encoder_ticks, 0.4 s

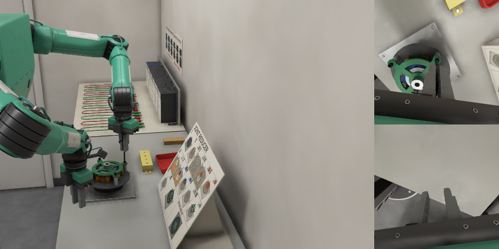R joints 81 55 -124 131 56 -64 43, 348 -239 121, -1 0 -100, 70 -72 -1, 26. L joints 77 32 -105 112 -109 74 143, 467 95 152, -1 0 -100, 86 -52 0, 5. Torso joints 812. Base. Camera 609 -1414 843, 6 93 -37, 100 -6 1
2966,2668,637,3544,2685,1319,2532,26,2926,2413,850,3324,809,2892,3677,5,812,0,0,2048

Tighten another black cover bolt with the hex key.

2966,2668,637,3544,2685,1319,2532,26,2922,2413,848,3322,804,2887,3675,0,812,0,0,2048
